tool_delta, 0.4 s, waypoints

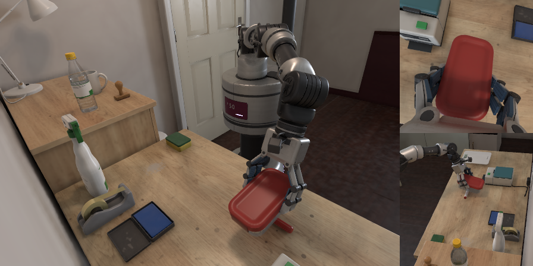R 126 439 423, -30 92 -25, -63 0 77, 97. Camera 531, -5 51 86, 100 9 0

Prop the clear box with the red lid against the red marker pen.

R494500513499499501487
